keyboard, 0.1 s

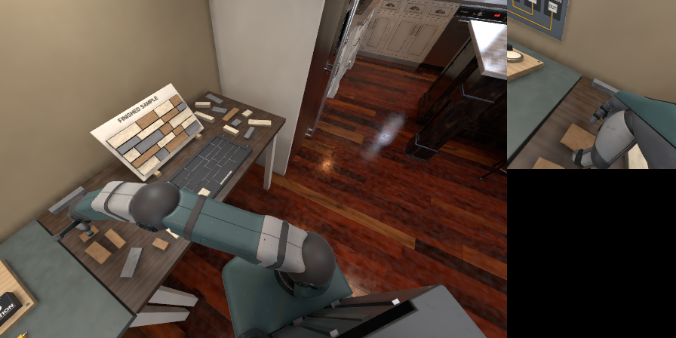R -636 711 250, -18 95 -25, -81 0 59, 34, tips 15 13 124, 15 81 126, 6 43 74. Base. Camera 1573, 0 80 60, 100 0 0

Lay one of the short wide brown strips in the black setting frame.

> a1 f6 s1 x1
